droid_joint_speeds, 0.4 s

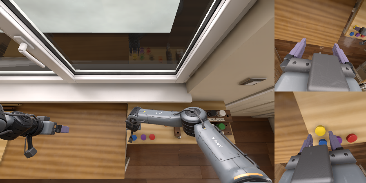R joints 47 3 -108 70 -55 -34 153, 293 25 59, 0 0 -100, 0 -100 0, 57. L joints 19 95 -34 141 -77 -9 138, 254 388 386, 0 0 -100, 0 -100 0, 94. Torso joints 700. Base. Head 0 69. Camera 216 0 987, 36 0 -93, 0 -100 0

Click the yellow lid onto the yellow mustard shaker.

[-0.16, -0.13, -0.08, -0.44, 0.27, 0.12, -0.29, 0.40, 0.00, -0.01, 0.00, 0.00, 0.00, 0.00, 0.00, 0.00, 0.001, 0.000, 0.000, 0.000, 0.00, 0.00]
